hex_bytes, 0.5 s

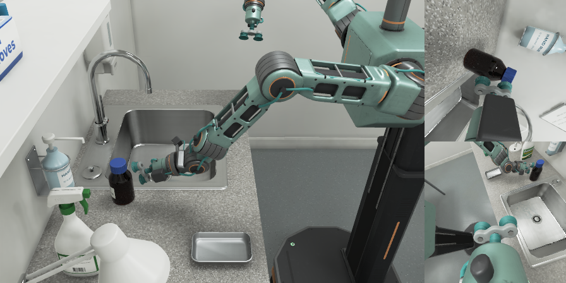R 132 481 1278, -10 71 -70, -99 -2 12, 40. L -213 753 905, -92 37 10, -36 -93 4, 40. Camera 861, 0 58 82, 100 -1 0

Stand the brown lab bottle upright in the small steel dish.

8008008008008008000007EA9D177FD1986E7C0000
